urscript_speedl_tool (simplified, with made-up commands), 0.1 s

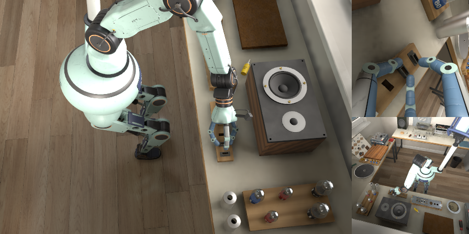R 156 1163 446, 5 71 -71, -84 -36 -42, 37, tips 0 -26 147, 23 13 146, -23 14 147. Base. Camera 1202, -2 90 43, 100 2 0

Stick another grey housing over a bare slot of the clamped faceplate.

speedl(in_tool([0.000, 0.000, 0.000, 0.00, 0.00, 0.00]), a=5)
rq_move(191)
set_thumb([0.000, 0.023, -0.003])
set_index([-0.017, -0.009, 0.001])
set_middle([0.018, -0.011, 0.000])
set_base([0.000, 0.000, 0.00])
